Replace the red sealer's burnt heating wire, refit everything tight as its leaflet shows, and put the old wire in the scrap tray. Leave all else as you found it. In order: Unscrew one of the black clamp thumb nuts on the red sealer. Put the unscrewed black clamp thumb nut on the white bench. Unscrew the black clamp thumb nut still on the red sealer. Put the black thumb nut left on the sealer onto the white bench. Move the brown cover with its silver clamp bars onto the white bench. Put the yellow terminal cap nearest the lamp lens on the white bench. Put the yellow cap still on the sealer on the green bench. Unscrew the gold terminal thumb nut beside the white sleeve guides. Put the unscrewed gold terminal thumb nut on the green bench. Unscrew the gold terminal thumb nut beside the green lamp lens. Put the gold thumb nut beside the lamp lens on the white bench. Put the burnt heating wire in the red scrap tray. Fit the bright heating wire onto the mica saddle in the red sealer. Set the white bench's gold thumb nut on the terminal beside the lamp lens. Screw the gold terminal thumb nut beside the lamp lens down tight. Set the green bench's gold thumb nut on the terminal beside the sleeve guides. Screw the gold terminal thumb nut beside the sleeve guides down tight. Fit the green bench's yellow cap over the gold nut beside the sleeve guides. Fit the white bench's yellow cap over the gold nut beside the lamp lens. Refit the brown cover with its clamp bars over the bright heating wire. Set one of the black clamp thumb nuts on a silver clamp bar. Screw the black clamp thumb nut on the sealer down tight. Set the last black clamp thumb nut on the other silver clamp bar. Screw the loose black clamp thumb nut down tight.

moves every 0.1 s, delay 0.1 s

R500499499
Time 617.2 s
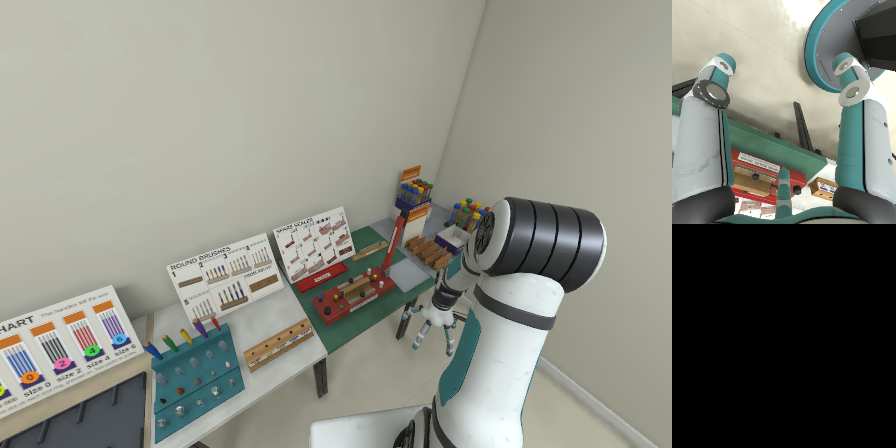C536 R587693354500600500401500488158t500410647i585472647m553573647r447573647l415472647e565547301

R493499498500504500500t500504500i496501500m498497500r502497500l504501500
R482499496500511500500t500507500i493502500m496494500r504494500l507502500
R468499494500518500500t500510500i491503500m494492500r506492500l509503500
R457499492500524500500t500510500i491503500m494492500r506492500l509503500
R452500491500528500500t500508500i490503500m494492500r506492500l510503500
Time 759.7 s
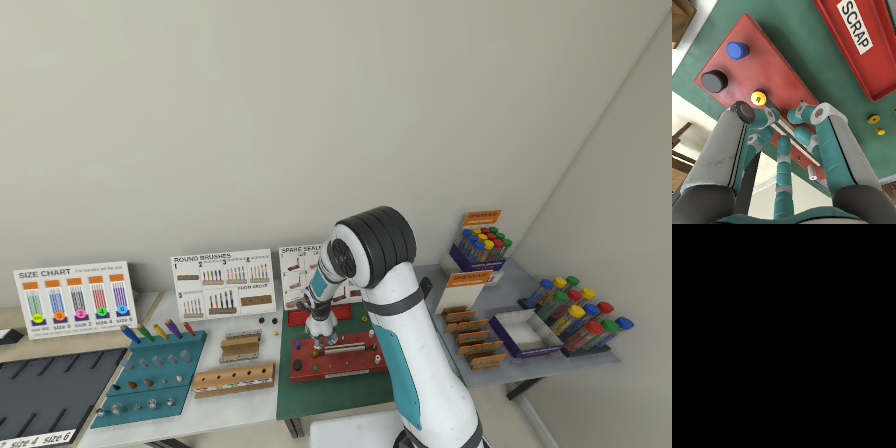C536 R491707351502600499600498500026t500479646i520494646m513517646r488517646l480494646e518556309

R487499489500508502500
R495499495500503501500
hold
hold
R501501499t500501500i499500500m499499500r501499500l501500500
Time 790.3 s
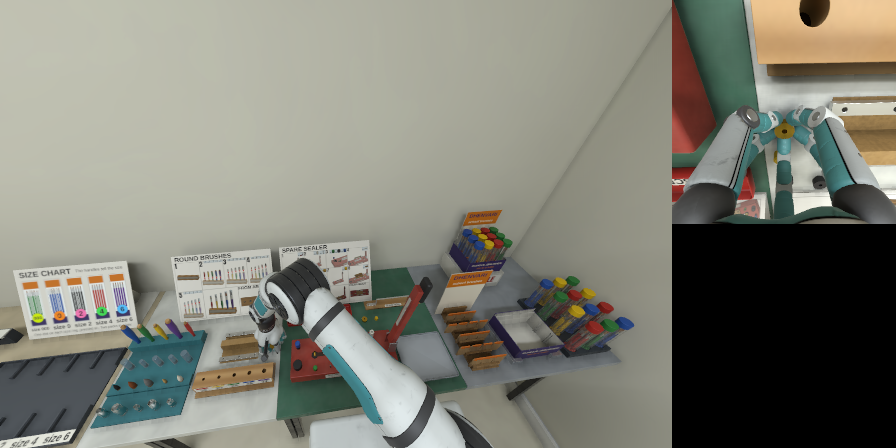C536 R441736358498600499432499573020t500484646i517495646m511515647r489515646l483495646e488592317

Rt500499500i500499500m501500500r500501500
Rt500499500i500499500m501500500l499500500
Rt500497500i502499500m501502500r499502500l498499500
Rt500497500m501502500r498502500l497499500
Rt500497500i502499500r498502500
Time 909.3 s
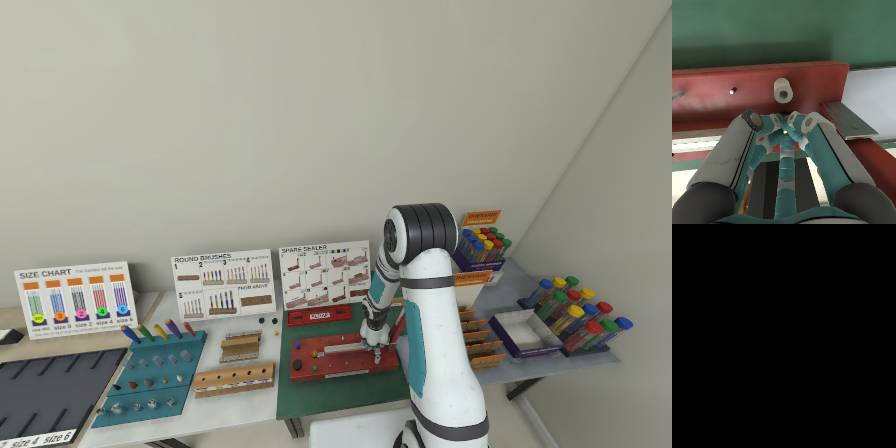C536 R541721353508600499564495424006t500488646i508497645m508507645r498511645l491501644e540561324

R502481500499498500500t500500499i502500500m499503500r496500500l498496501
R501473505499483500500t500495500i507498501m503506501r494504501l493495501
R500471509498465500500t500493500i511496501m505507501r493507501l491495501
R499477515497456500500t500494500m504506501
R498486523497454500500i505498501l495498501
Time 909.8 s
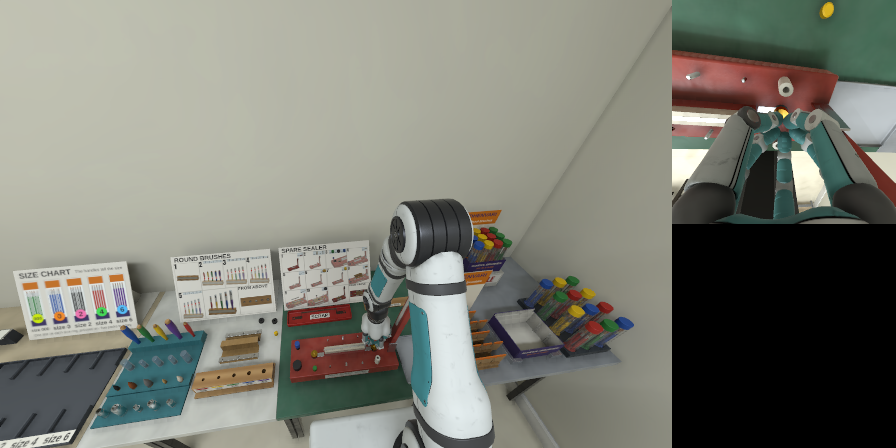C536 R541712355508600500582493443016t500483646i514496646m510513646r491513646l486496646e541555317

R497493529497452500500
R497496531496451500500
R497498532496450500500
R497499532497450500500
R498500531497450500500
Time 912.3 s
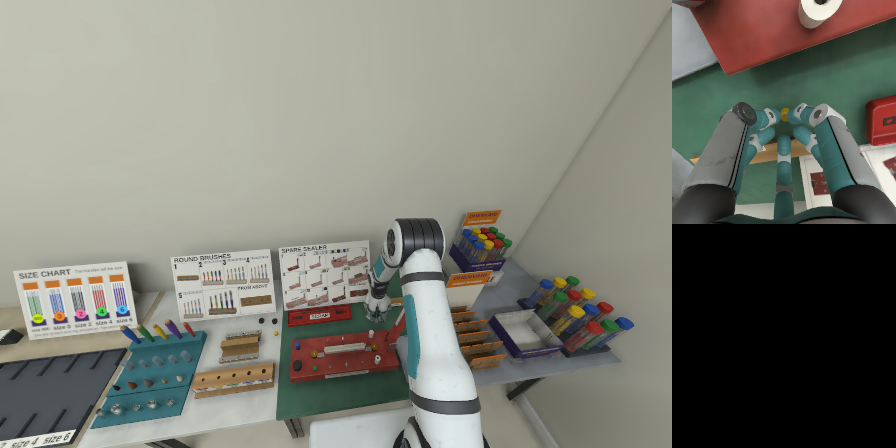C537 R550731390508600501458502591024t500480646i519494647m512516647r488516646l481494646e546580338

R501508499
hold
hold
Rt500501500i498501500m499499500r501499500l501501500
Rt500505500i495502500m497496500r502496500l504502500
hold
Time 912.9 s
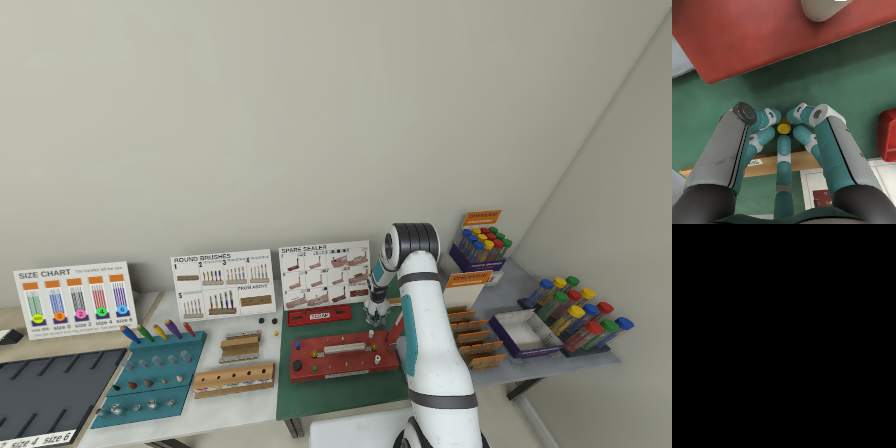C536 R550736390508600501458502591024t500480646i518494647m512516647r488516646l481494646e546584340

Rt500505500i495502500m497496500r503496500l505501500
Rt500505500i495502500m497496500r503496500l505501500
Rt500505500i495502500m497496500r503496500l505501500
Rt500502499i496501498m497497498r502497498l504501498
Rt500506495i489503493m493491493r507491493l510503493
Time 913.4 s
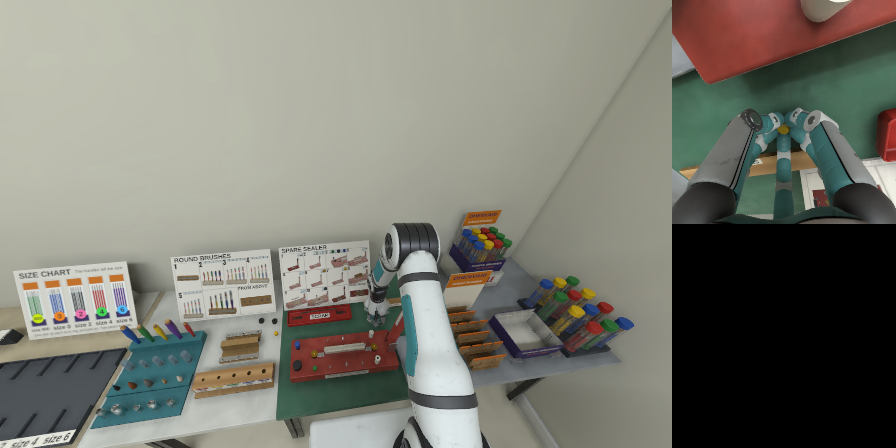C536 R550736390508600501458502591013t500486647i513496648m509512648r491512648l486495648e546584340

Rt500511492i483505488m490486488r510486488l517505488
R501495499t500512492i482506487m489485488r511486488l518506488
R501489499i483506488m490486489r510487490l517506489
R500482499i483506489
R500478500t500511494r509486490
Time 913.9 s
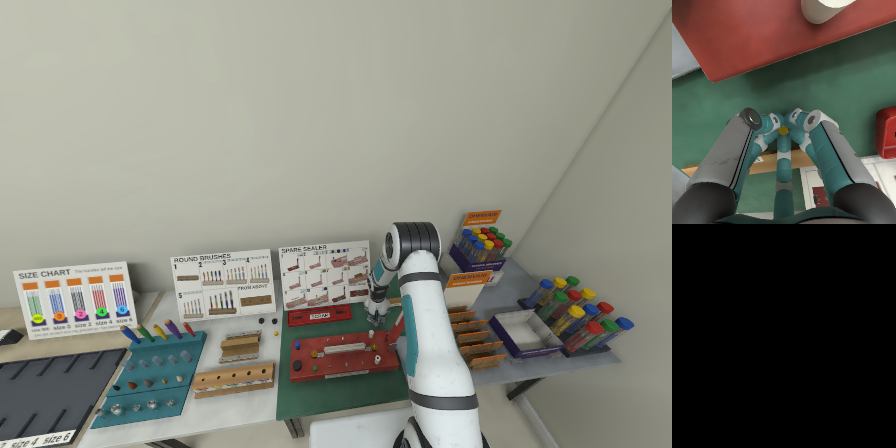C537 R550734389508600501458502591010t500487646i512496646m507510646r492511646l487495646e546582339

R500478500
R501482499
R501490499
hold
hold
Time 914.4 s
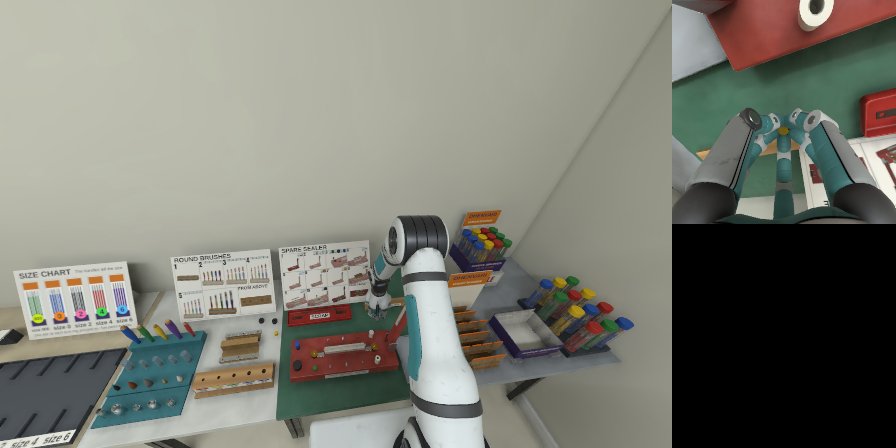C536 R550725390508600502458502591010t500487646i512496646m507510646r492511646l487495646e546576336

R500486500
R499472499
R495461498
R489459496
R476470490
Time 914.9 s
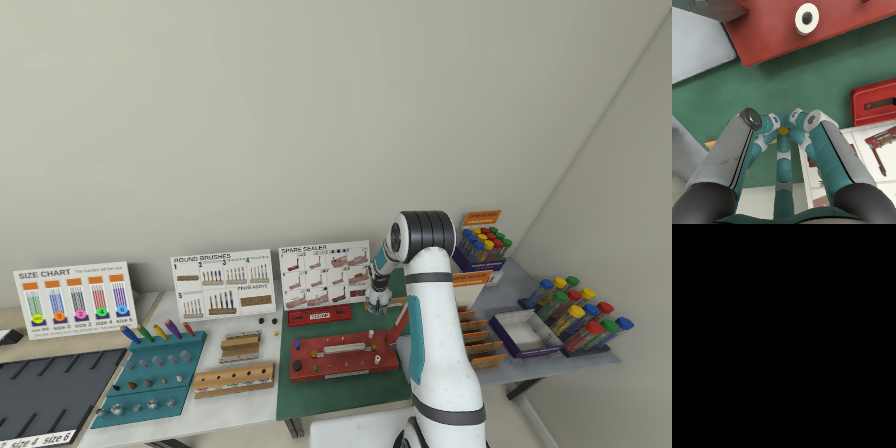C537 R549715389508600502458502591010t500487646i512496646m507510646r492511646l487495646e546569330

R467487480
R477497464
R495499452
R506499447t500512493m491486490l516507489
R508500447
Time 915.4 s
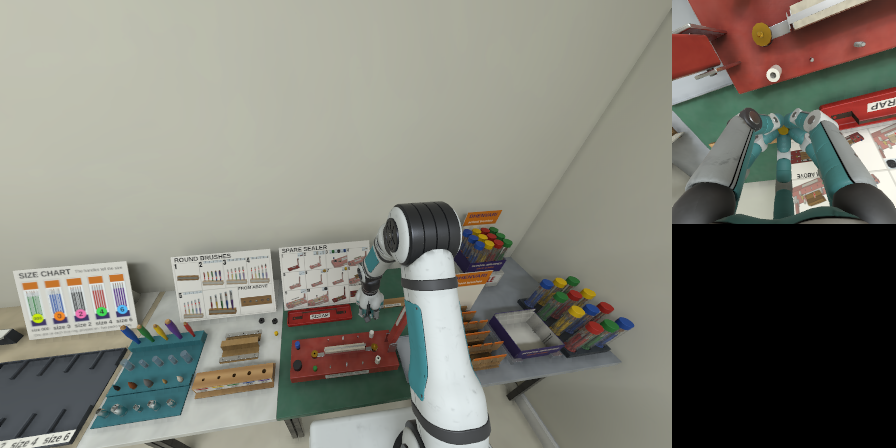C537 R539708375508600502458502591010t500487646i512496646m507510646r492511646l487495646e541559320

R507504451
R505508459
R503514475499500500500
R502517489
R501512497
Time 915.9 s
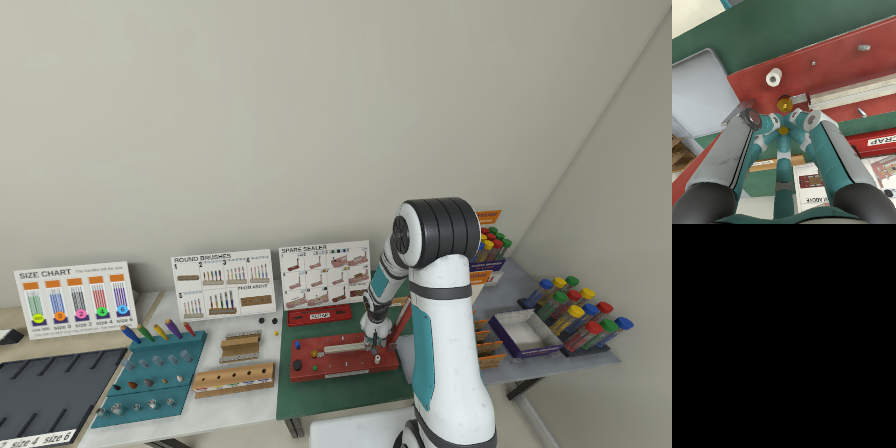C536 R541711353508600502458502591010t500487646i512496646m508510646r492511646l487496646e541554315

R501504499r508486490l517505489
hold
hold
R501502499
R501504499
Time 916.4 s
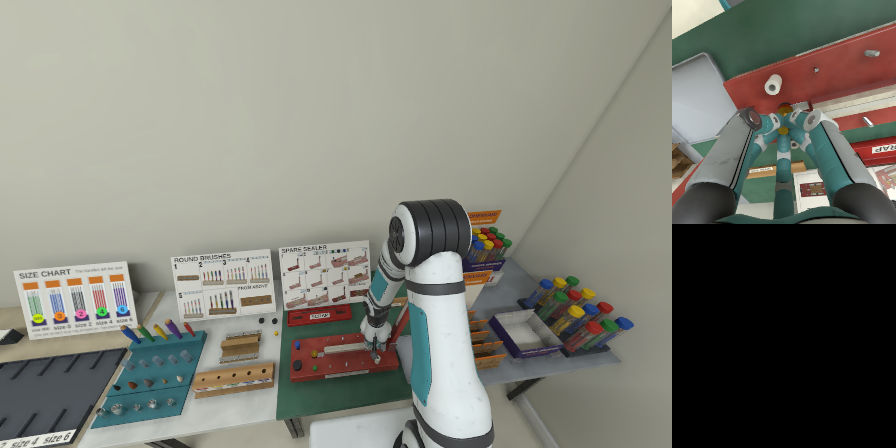C536 R541714352508600501458503591010t500487646i512496646m508510646r492511645l487495646e541556318

R501506500
R501506500
R501505499r508486491l516507490
R501505499
R501503499
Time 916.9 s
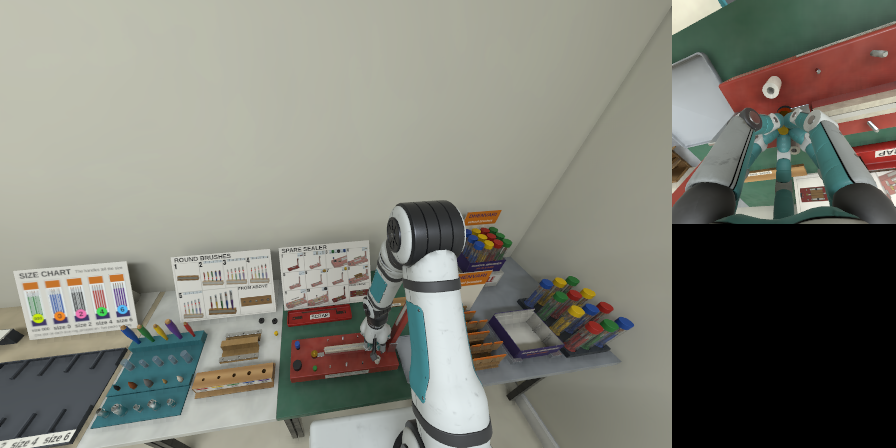C536 R541718352508600501458503591010t500487646i512496646m508510646r492511645l487495646e541558320

hold
hold
R501501499501500499500
R500504499501500498500
R500505499500500498500
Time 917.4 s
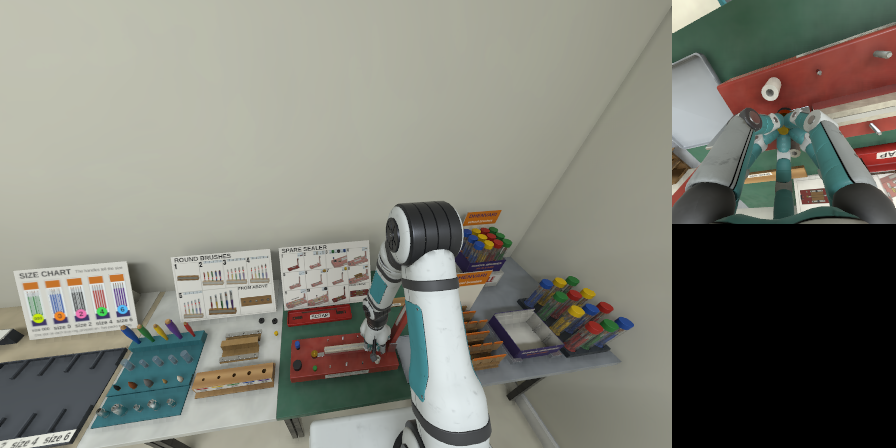C536 R541719352508600501458502591010t500487646i512496646m508510646r492511646l487496646e540559321

R501505500500500498500
R501505499
Rm491487491l517506490
hold
hold
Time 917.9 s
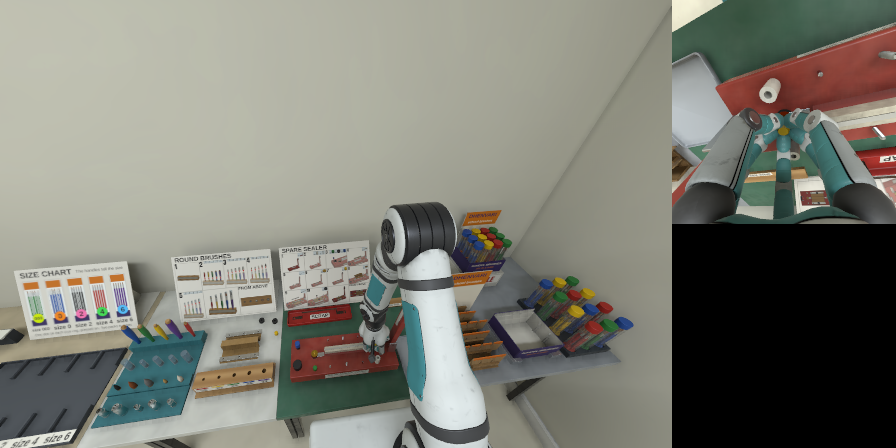C536 R541720353511599502458503591010t500487646i512496646m508510646r492510646l487496646e539560323

Rt500506497i491503495m496493496r504493496l509503495
Rt500500501i500500501m500499500r501500500l500501500
Rt500499500i501500500m500501500r500501500l499500500
Rm501501500
Rt500499499i501500499r499500499l500500499
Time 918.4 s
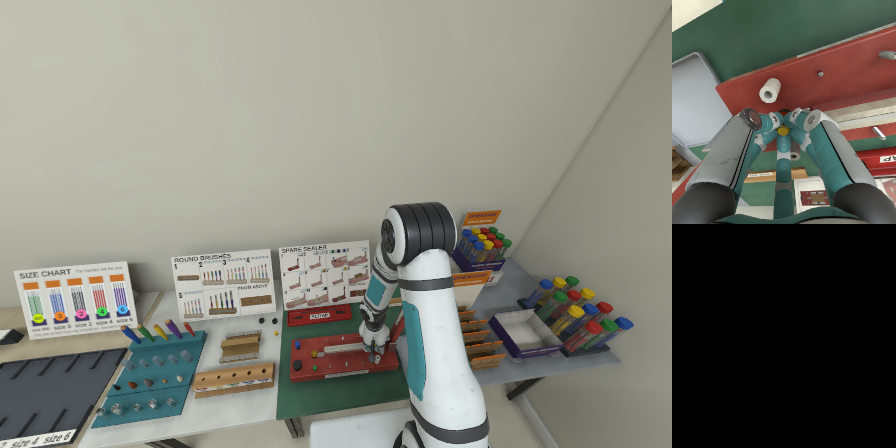C536 R541720353511599502458503591013t500486647i513496647m508511646r491512646l485495647e539560323

Rm501501500r499501499l499500499
Rt500497500i503499500m502503501r498502500l498499500
Rt500497500m502503500l498499500
Rt500499500i502499500m502504501
Rm502504501
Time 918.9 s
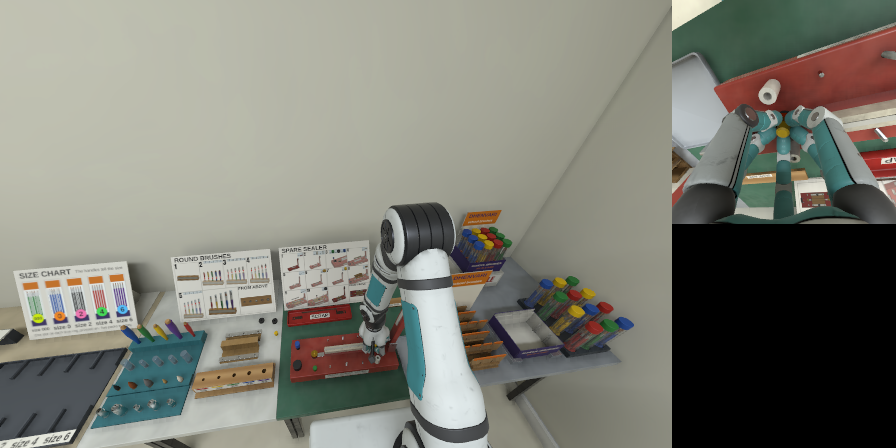C536 R541721352511599502458503591018t500482646i516495646m509512645r489514646l484495646e539561323

R501493499m501501500
R501481499500500500500m500499500
R494472501500502500500m500499500
R480468503500505501500t500499500i501500500m500500501r500501500
R466475506501507502500m500501501
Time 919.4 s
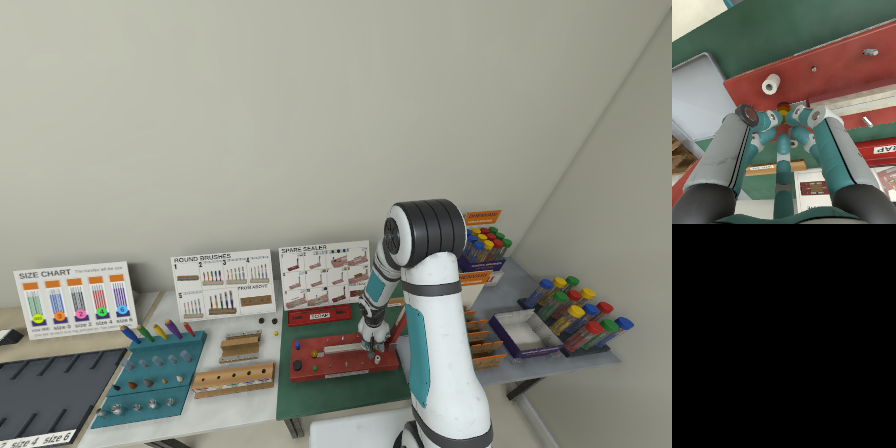C536 R539712353511599501460503591019t500483646i516494646m511514646r489514646l483494646e539556317

R456487509501508502500t500499501i502500501r500501501
R452497510500509502500m500501500
R450500510500509502500t500499500
R450500510501508502500
R450500509501508503500
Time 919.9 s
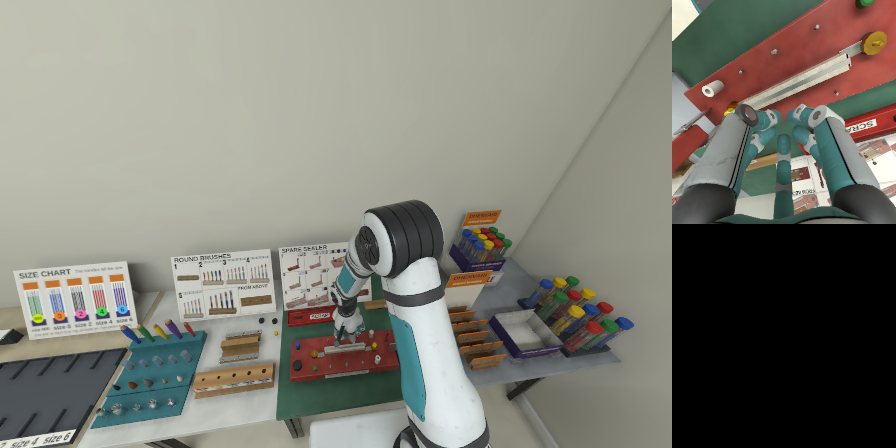C536 R514708358509600501474501597021t500481647i518494647m511515646r489515647l483494646e529555313

R450499509501509503500
R450499509500509503500
R450499510500508503500
R451499510500508502500
R451499510501508502500
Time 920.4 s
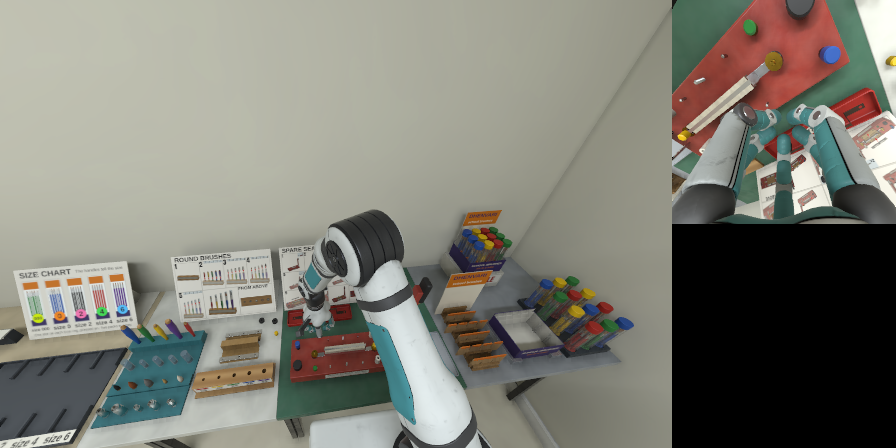C536 R486708363506600501490500599022t500481646i518494647m511515646r489515647l483494646e516560314

R450499510501509503500
R450499509500509503500
R450499509500508502500
R451499510500508502500
R451499510500509503500
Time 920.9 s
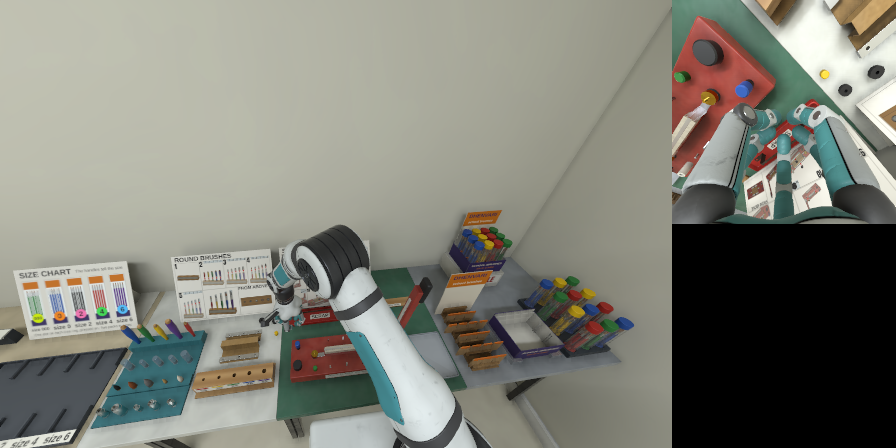C536 R459708368503600500506499600022t500481646i518494647m511515646r489515647l483494646e504569315

R456506508501508503500
R467518506501507502500
R481525503500505501500
R493524501500503501500
R500516499
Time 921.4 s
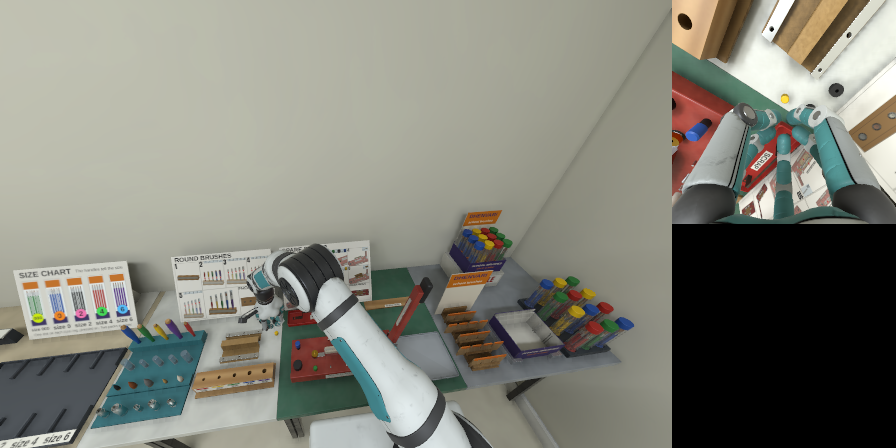C536 R441716372501600500519500598022t500481646i518494647m511515646r489515647l483494646e494583318

R502507499
hold
hold
hold
R501510499t500499501i501499500m501501501r499501500l498500501
R501523499m501501501
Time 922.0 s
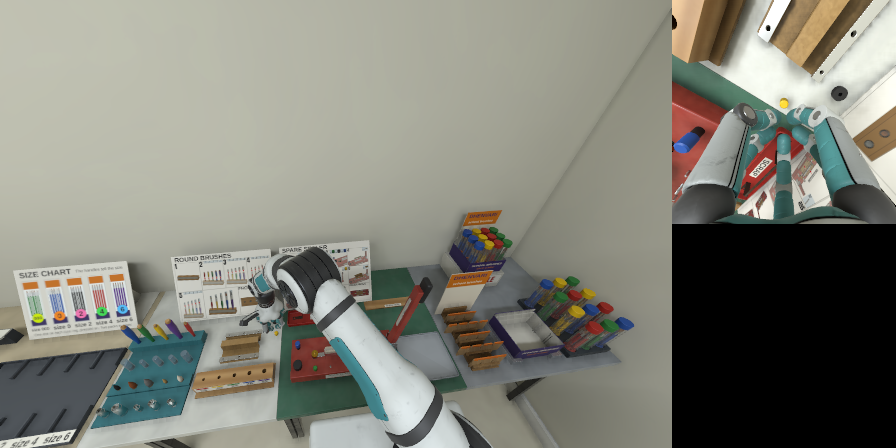C536 R441719372500600500519500598022t500481646i518494647m511515646r489515647l483494646e493586319

R501532499t500499500m501501500l499500500
R500533499
R501527499
R501517499
R501507499
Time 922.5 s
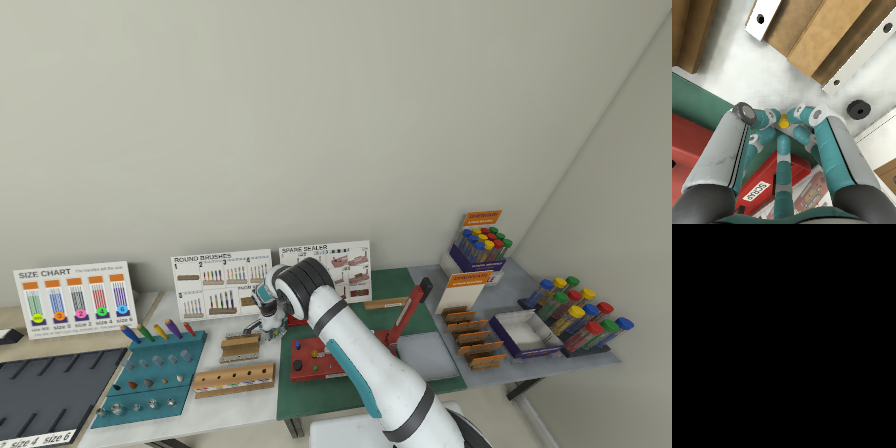C536 R441734371500600500519500598024t500480647i519494647m512516647r488516647l481494646e490597322

hold
hold
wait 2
Rt500502500i498501500m499499500r502498500l501500500
Rt500505500i495502500m497496500r503496500l504501500
Ri495502500r503496500
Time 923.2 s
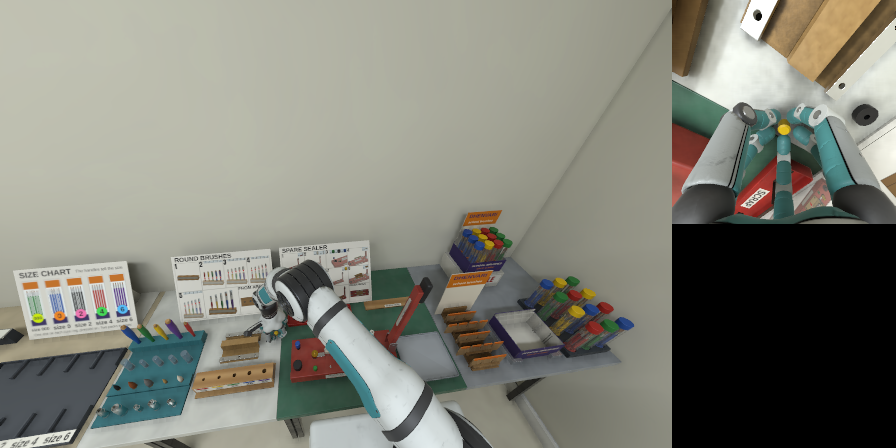C536 R441736371500600500519500598022t500481647i518494647m511516647r489515647l482494646e490598322

Rt500505500i494502500m497496500r504495500l504501500
Rt500505500i494502500m497495500r504495500l504501500
Rt500505500i499501499m497495500r501499499l504501500
Rt500501499i496501498m499498499r502497498l501500499
Rt500506496i489503494m495493494r507491494l507503495
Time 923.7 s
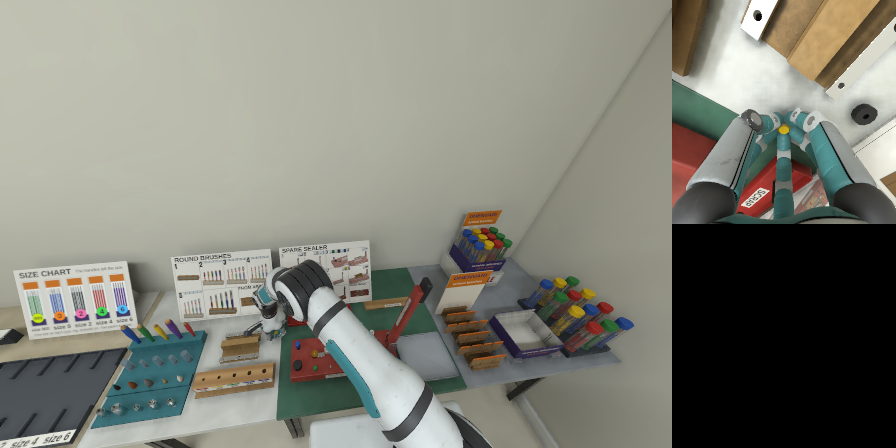C536 R441736371500600500519500598013t500486648i514495648m508512648r491512648l486495647e490598322

Rt500511493i483505490m491487490r511485490l514505491
R501494499t500514492i480507487m489485488r513483487l518506489
R501488499l517505490
R501481500l516505490
R502478499
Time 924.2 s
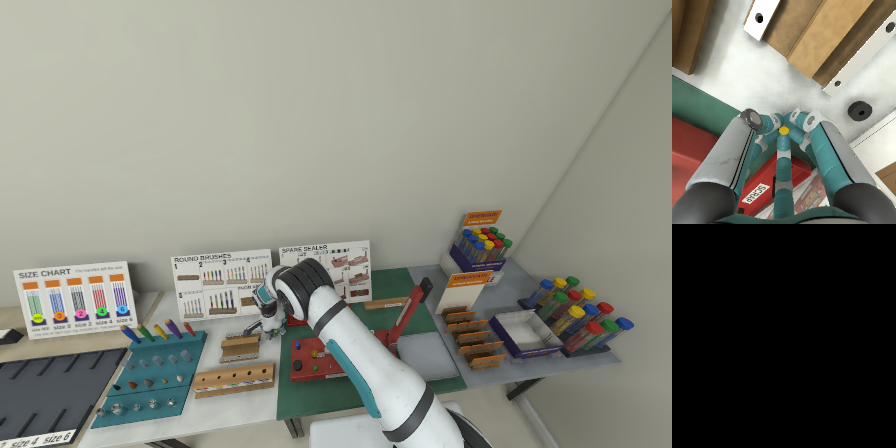C536 R441733371500600500519500598010t500487646i512496647m508511646r492511647l487496646e490596322

R501478499
R501482499
R501490499
hold
hold
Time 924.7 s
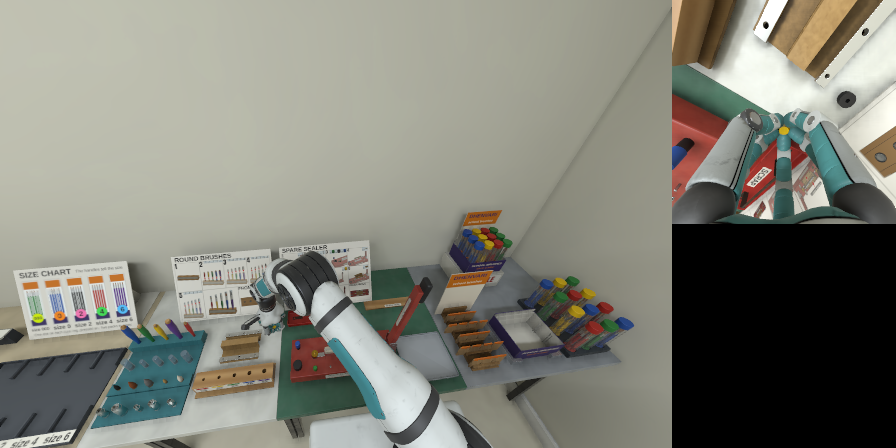C536 R441725371500600500519500598010t500487646i512496647m508511646r492511647l487496646e492590320

R502485499
R505471497
R515462491
R525462484
R535471479
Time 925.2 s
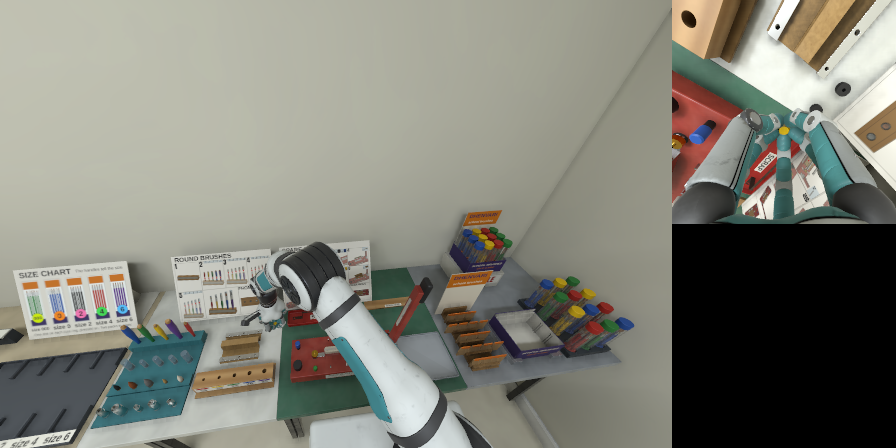C536 R445713369500600501519499598010t500487646i512496647m507511646r492511647l487496646e495581317

R542484475
R546494472
R546498472
R546499472
R546500472
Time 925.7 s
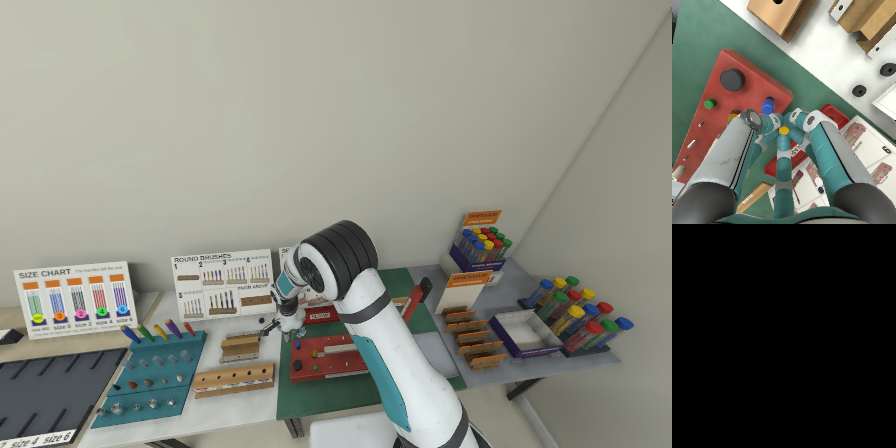C536 R467708356499600501519499598010t500487646i512496647m507511646r492511647l487496646e506564310

R542503474
R536508478
R522514486
R510517494
R503511498
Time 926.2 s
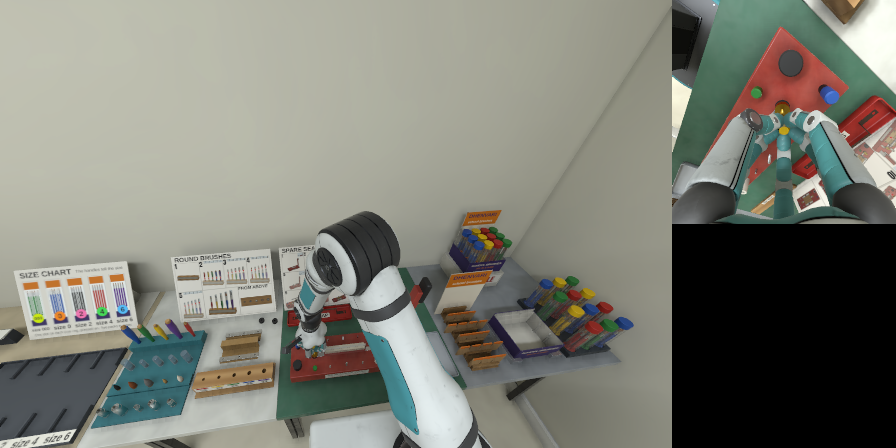C536 R484712346500600500519500598010t500487646i512496647m507511646r492511647l487496646e513558309

hold
R501499499
hold
hold
R501502499
R501505499
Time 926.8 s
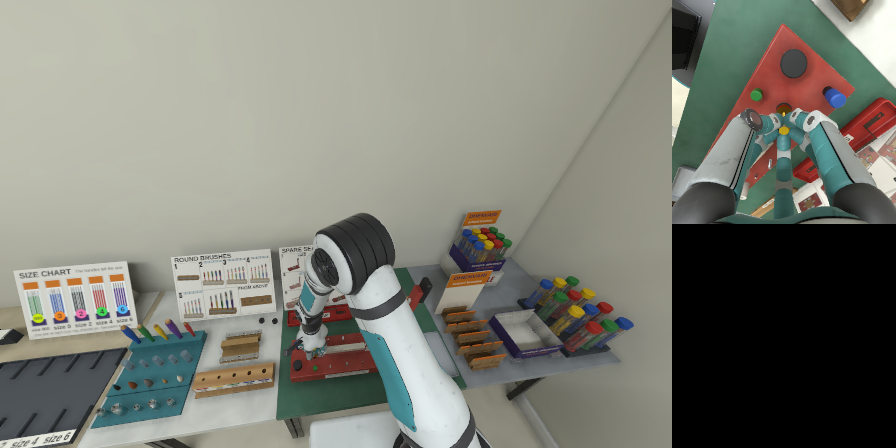C536 R485714345500600500519500598010t500487646i512496647m507511646r492511647l487496646e512560310

R501506500
R501505500
R501505499
R501505499
hold
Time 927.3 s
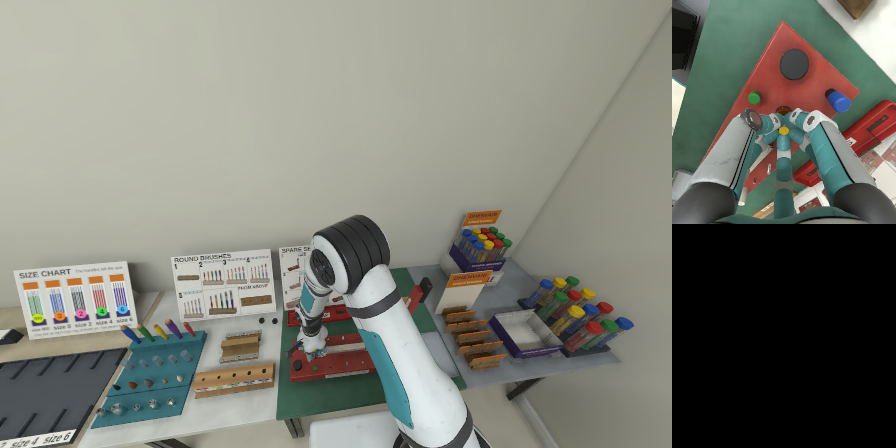C536 R485718345500600500519500598010t500487646i512496647m507511646r492511647l487496646e511562312

hold
hold
R501499499
hold
R501502499
R501504499
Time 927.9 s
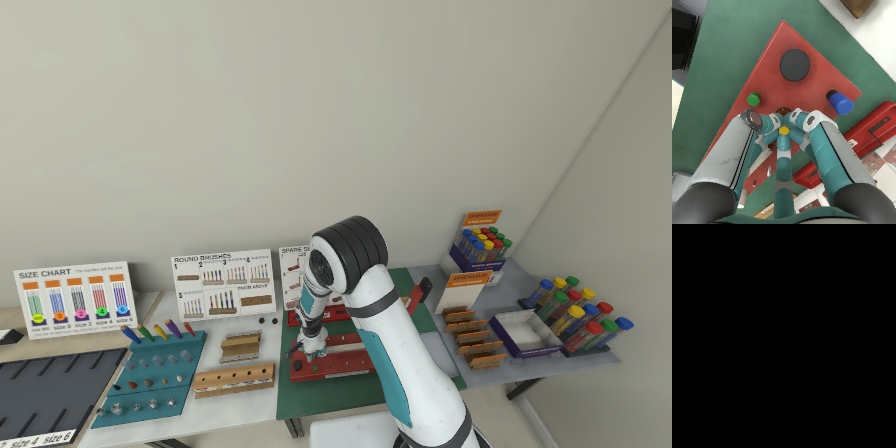C536 R485719345500600500519500598010t500487646i512496647m507511646r492511647l487496646e510563312

R501505500
R501505500
hold
Rt500513492i481508488m491486490r512484488l515504491
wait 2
Rt500507497i490503495m495493496r506492495l508502496
Rt500500501i500499500m499500500r501500500l500501500
Rt500499500m500501500r500501500l499500500
R501504499i501500500m500501500r500501500
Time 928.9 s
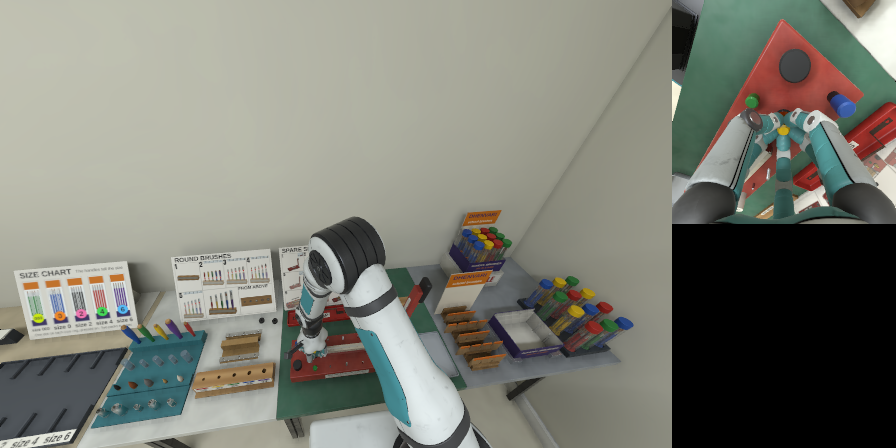C536 R485720346500600500519500598011t500486647i513495647m508511646r492511647l487495646e509564314

R501503499t500500499m501501499r500501499l500500499
Rt500499499i501500499r499501499l499499499
Rt500496500i504499500m503503500r498503500l496498500
Rt500495500i504499499r497503500
Rt500497500m501502500r498502500l498499500
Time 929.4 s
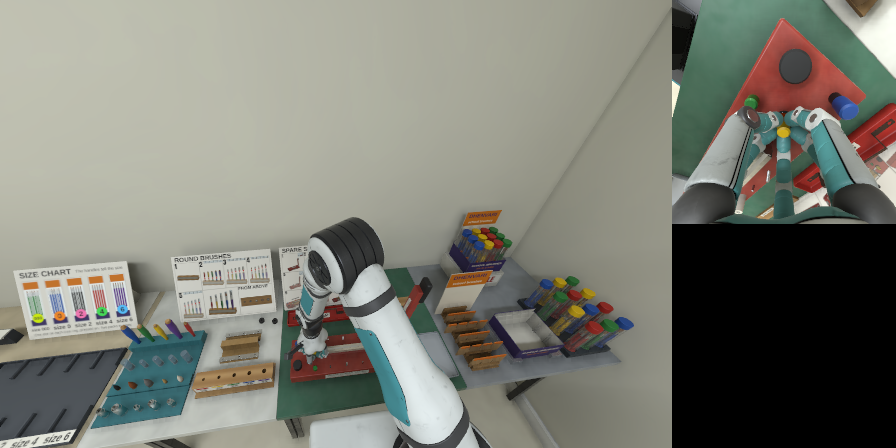C536 R485721346500600500519500598016t500484646i515495647m509513646r490513647l485495645e509564314

Rr499502500l500500501
R501493499m500501500r500501500
R501484499m501501501l500500501
R498473500500497500500
R493465501500491500500
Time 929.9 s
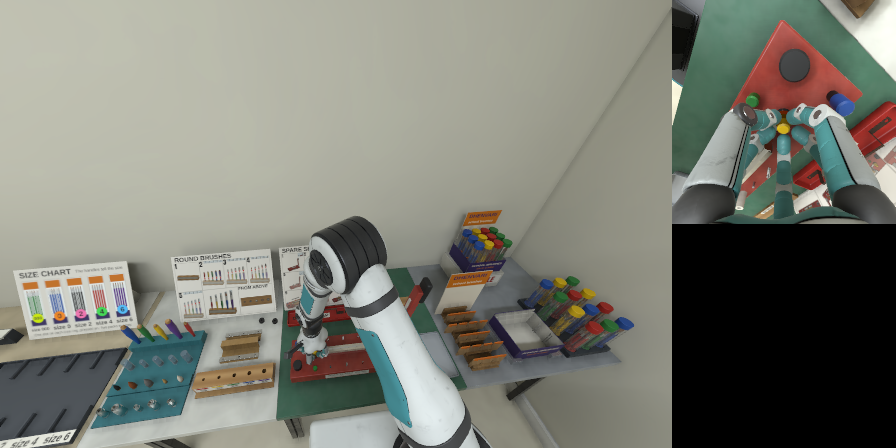C536 R485718345500600500519500598022t500481646i518494646m510515646r489515647l482494647e511562312

R483466502500486500500
R471475505500484500500
R466486506500484500500
R469495506500487500500
R479498504500491500500
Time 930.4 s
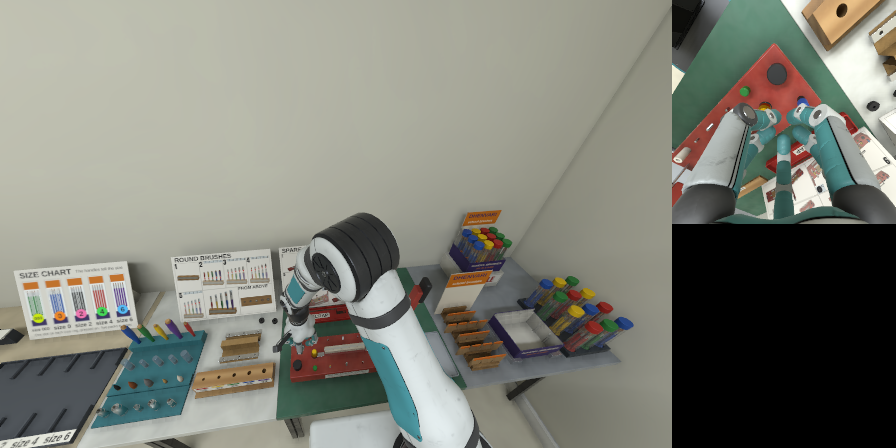C536 R473704348500600501495499600022t500481646i518494646m511516647r489515647l482494647e511557305

hold
R500499499500499501500
hold
hold
Rt500497502i505499502m502503501r498503501l495499502
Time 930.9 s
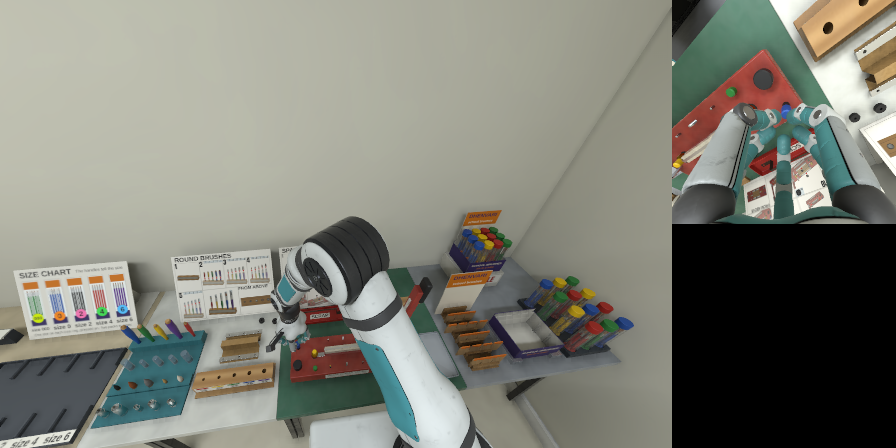C536 R468704349500600501487499599022t500481646i518494646m511516647r489515647l482494647e509558305

Rt500480507i526492507m512516506r488517506l475492506
Rt500455506i561480503m527537506r473537506l436480501
Rt500440499i576475489m535548500r465548500l421475487
Rt500452494i566478477m530541494r470541494l432478476
Rt500472493i539487478m518525493
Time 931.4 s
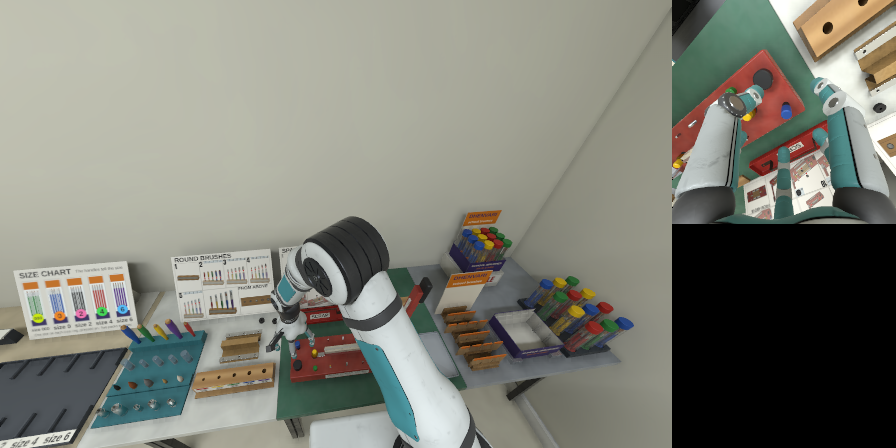C536 R468704349499600501487499599105t500437653i572476652m535548654r465548654l427476651e509558305

hold
Ri508498493l493498494
hold
hold
R490500501t500507500m498497500r502498500
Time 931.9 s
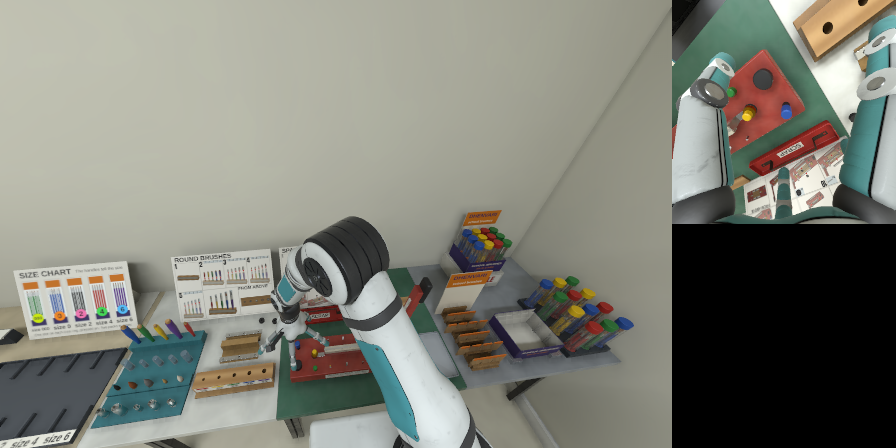C536 R468704349499600501487499599158t500409646i612464630m553573647r447572647l388464629e509558305

R478500504t500511501m496495500r504495500
R466501506t500512500m495493500r506493500
R459502508t500510499m494492499r506492499
R455502508t500506499m494492499r506492499
R454502508t500505500m494492500r506491500
